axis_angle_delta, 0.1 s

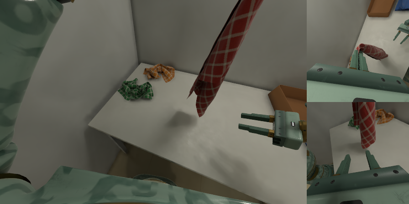R 378 -299 204, 41 76 -50, 88 -47 0, 47. L 508 -135 609, 51 -47 -72, -81 3 -59, 2. Base. Head 9 52. Camera 147 11 551, 61 9 -78, 15 -99 0

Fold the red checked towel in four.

left position: 0.0 0.0 0.0; rotation: -0.71 0.21 0.67 0.1; gripper: 0.0
base: 0.0 0.0 0.0
